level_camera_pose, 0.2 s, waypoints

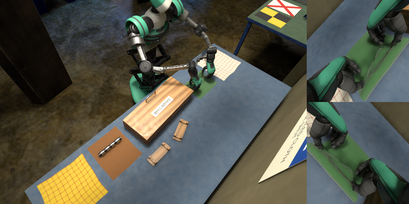R 340 1211 1014, -25 94 23, 84 33 -43, 26, tips 15 26 124, 21 67 125, 4 67 125, -12 67 122, -27 69 109. L 447 1214 1125, -24 94 26, -43 -34 83, 25, tips 15 -26 125, 21 -67 125, 5 -67 125, -12 -67 121, -27 -69 109. Base. Camera 2069, 2 82 57, 100 -2 0
R585803504475594523584533457026t500500500i500500500m500500500r500500500l500500500 L612804531476594526457466583025t500500500i500500500m500500500r500500500l500500500 B500500500

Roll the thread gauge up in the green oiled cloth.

R586801503476594523584532457026 L612802530476594525457467584026t500501500
